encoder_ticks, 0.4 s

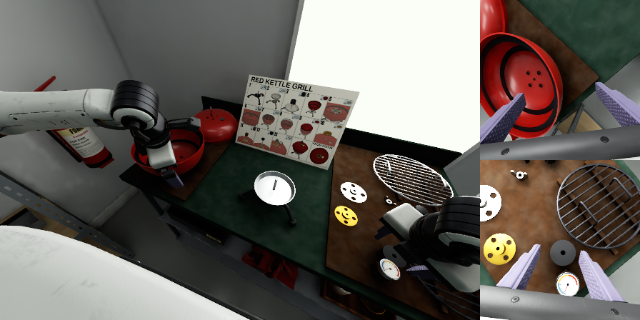R joints 67 61 -77 135 -122 103 119, 379 -298 62, 24 -29 -93, -77 -64 0, 71. L joints 100 71 -97 134 -107 96 15, 394 335 136, 28 26 -92, -67 -63 -39, 128. Torso joints 370. Base. Camera 146 27 501, 66 23 -72, 33 -94 0
2814,2744,1167,3579,660,3224,3406,71,3189,2852,948,3576,827,3141,2223,128,370,0,0,2048

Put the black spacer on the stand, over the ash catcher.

2802,2757,1160,3578,643,3206,3395,62,3189,2851,948,3576,827,3141,2223,128,370,0,0,2048
